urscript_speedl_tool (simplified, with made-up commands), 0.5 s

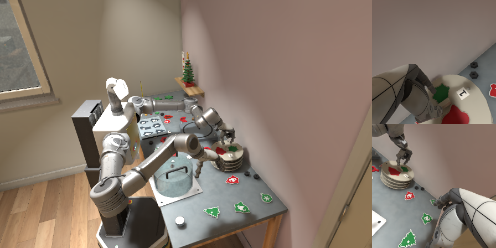R 78 762 822, 0 100 0, 92 0 40, 104, tips 9 -10 133, 25 112 135, 6 113 135, -11 113 131. L 230 878 1201, 0 100 1, -97 0 -24, 18, tips 15 -26 134, 16 -75 136, 7 -47 80, -11 -44 72. Base. Camera 1845, -2 52 85, 100 3 0

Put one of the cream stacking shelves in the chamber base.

right: speedl(in_tool([-0.001, 0.000, 0.000, 0.00, 0.00, 0.00]), a=5)
right: rq_move(0)
right: set_thumb([0.000, 0.000, 0.000])
right: set_index([0.000, 0.000, 0.000])
right: set_middle([0.000, 0.000, 0.000])
right: set_ring([0.000, 0.000, 0.000])
left: speedl(in_tool([-0.002, 0.002, 0.063, 0.00, 0.01, -0.02]), a=5)
left: rq_move(222)
left: set_thumb([0.002, -0.010, 0.000])
left: set_index([-0.001, 0.008, 0.000])
left: set_middle([0.000, 0.000, 0.000])
left: set_ring([0.000, 0.000, 0.000])
set_base([0.000, 0.000, 0.000])
